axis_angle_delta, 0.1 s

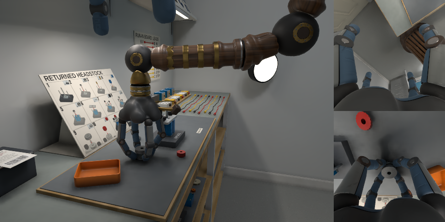R 584 -222 30, -1 0 -100, 82 57 -1, 34, tips 0 -27 178, 26 0 178, 0 27 179, -28 0 179. L 559 205 368, 0 0 -100, 0 -100 0, 195, tips 0 110 179, 110 0 179, 0 -110 179, -110 0 179. Base. Camera 412 435 322, 14 -96 -23, -99 -15 0

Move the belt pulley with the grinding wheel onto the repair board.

right position: 0.0 0.0 0.0; rotation: 0.23 -0.97 -0.01 0.1; gripper: 2.0; thumb: 0.0 0.1 -0.1; index: -0.3 0.0 -0.2; middle: 0.0 -0.4 -0.2; ring: 0.3 0.0 -0.2
left position: 0.0 0.0 0.0; rotation: -0.34 0.94 0.02 0.1
base: 0.0 0.0 0.0
